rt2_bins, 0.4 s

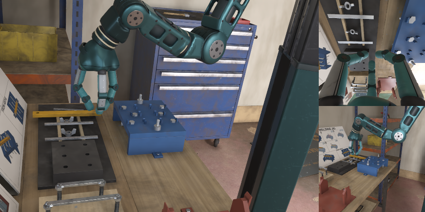R 419 288 109, -7 11 -99, -100 3 7, 21, tips 0 -19 152, 16 9 152, -16 9 152. Base. Camera 213 987 442, 7 -91 -40, -98 -14 13

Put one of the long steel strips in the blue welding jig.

0 166 143 119 138 133 131 219 128 128 128 128 128 128 128 128 128 128 128 128
